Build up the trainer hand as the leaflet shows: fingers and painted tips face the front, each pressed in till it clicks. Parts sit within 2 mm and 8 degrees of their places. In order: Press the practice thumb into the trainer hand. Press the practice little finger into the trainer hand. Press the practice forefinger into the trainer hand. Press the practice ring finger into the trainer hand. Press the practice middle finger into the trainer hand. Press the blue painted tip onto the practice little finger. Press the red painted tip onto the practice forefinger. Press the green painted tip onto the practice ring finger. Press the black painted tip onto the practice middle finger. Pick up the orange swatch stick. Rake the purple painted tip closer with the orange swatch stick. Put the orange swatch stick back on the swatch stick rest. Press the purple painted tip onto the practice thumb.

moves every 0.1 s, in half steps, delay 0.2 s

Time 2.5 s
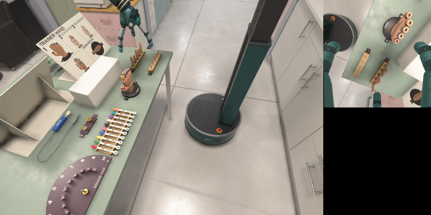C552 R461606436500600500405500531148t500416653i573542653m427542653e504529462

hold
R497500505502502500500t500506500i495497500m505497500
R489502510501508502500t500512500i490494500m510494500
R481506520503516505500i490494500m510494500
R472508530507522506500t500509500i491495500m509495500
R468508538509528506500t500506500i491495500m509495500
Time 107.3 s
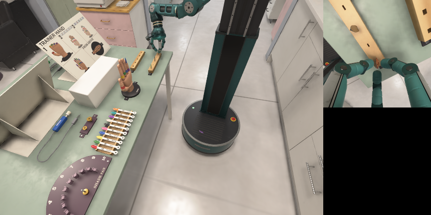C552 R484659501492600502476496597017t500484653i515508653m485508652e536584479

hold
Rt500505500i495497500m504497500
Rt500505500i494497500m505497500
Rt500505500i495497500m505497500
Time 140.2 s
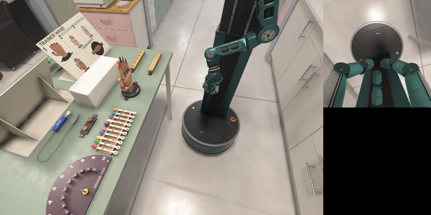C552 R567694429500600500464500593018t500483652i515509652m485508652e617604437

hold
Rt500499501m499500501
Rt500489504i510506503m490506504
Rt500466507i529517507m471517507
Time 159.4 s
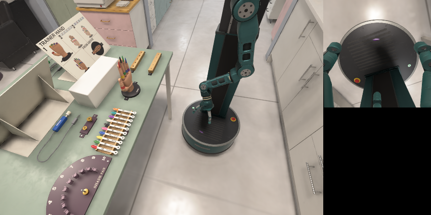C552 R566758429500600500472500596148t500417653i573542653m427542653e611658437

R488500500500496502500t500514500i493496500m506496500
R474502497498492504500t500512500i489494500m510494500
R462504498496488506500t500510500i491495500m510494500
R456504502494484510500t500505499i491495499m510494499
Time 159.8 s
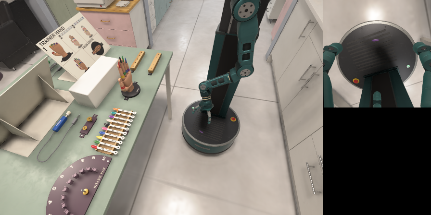C552 R564758429499600500470500595141t500424653i569540653m431540653e610658438

R448500504495480514500t500505500i491495500m510494500
R444496502497476518500i491495500m510494500
R440490500499472520500t500505500i490494500m511494500
R440486498499472522500t500507500i490494500m510494500
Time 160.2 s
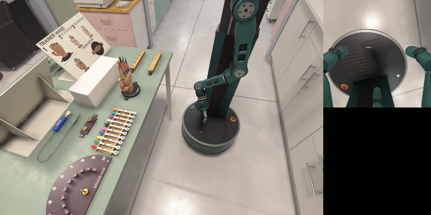C552 R553758429491599495458500591116t500432653i557533653m444533652e603660439

R440484494499472522500t500508500i490494500m510494500
R440482490499470522500t500508500i490494500m510494500
R442478488499470520500t500508500i490494500m510494500
R445476486499470520500t500508500i490494500m510494500
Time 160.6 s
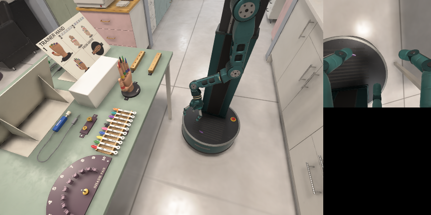C552 R539755428476597491440492579093t500440653i546527653m456526652e598661440

R447476482499470522500t500509500i489494500m510494500
R447476480501472522500t500510500i489494500m510494500
R449474478501472520500t500512500i489494500m511494500
R451472474499470520500t500512500i489494500m511494500
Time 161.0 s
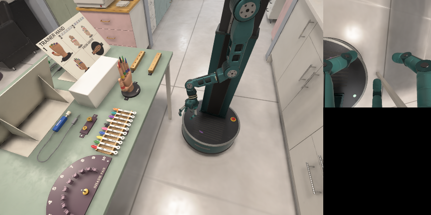C552 R527750425463592484425481563068t500450653i534520653m467519653e593661441

R453470472499470522500t500513500i489494500m511494500
R455470470499470522500t500513500i495497500m505497500
R457468470499470520500t500513500i495497500m504497500
R459468468499470520500t500507499i498499499m502499499
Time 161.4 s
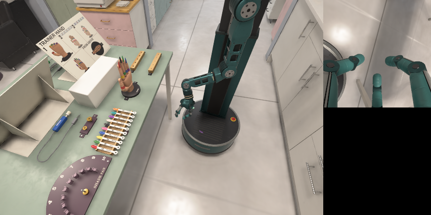C552 R514742418453584473416466543037t500468653i521512653m480511653e587662442

R461468464499470520500t500503498i492495497m507496497
R463466463499470520500t500504500i498499500m501499500
R465466463499470520500t500503499i497498499m502499499
R467464463499470520500t500507498i494497497m505497497
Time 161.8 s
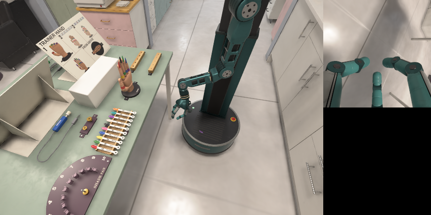C552 R506735410448576461415453523024t500475652i516509651m485509651e583662442

R472464461499470520500t500502501i501501501m498501501
R474464459499470520500t500501500i498499500m501499500
R476464459501470520500t500497501i504503502m496502502
R478464457501470520500t500500501m498501501
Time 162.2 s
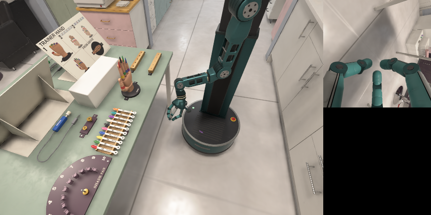C552 R500728402447569451419442506019t500480652i514508651m485508651e580661441

R480464457499470520500t500500501
R482464459499470520500
R486464459499470518500
R488466459501472518500
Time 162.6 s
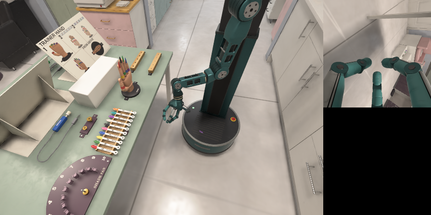C552 R494719391450560437431429486024t500479653i517510652m483510652e574661439

R491470466501476516500
R493476474500480512500
R495482480500484508500
R497488486500490506500
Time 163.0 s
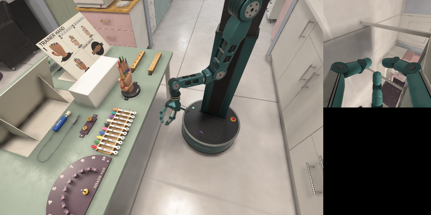C552 R492712384456556430443422474024t500479653i517510652m483510652e571660438

R498494494500496504500
hold
hold
R500496494500496502500
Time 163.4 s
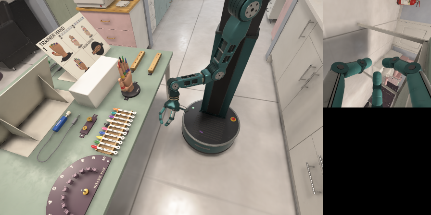C552 R492710381458554427448420471024t500479653i517510652m483510652e570660437

R499488486500490506500
R497480478502484512500
R495474470501478514500
R495468464501472518500
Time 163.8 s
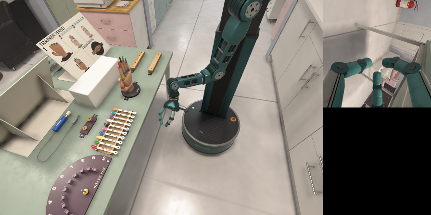C552 R492708379461552424454418467024t500479653i517510652m483510652e569660437

R498464460501470520500
R500464460501470520500
R500464460503468520500
R502466462503468520500
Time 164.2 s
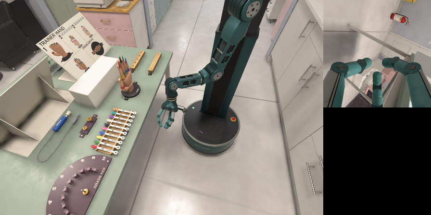C552 R491700370471548417474413458024t500479653i517510652m483510652e565659434

R501466464503470520500
R501468466503470520500
R501468466503470522500
R503470468503468522500
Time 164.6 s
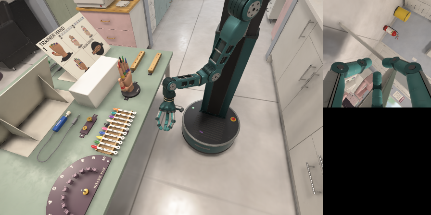C552 R492694363482548414496412452024t500479653i517510652m483510652e562658431

R503470472503470520500
R503470474505470520500
R501470474505470522500
R499474476505470522500
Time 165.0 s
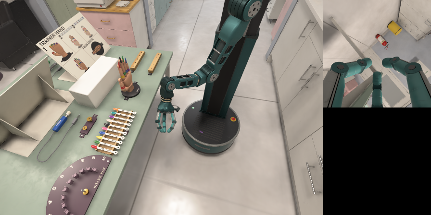C552 R493687356495548413521415452024t500479653i517510652m483510652e558656428

R499474478507470520500
R499476482507472520500
R495476486507472522500
R492476488507472522500
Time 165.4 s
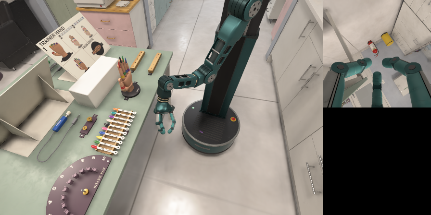C552 R493681351507553415546423456024t500479653i517510652m483510652e553653424

R490478490509472522500
R488480494511472522500
R486480495511472520500
R484480497511474520500
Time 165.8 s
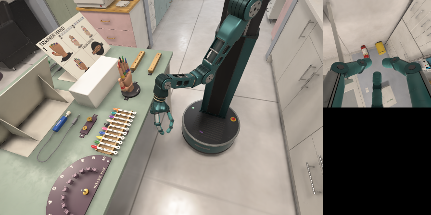C552 R491676349515560422567435463024t500479653i517510652m483510652e549650420

R480480501513474523500
R478480505513474523500
R474480507515474523500
R470480509515474523500
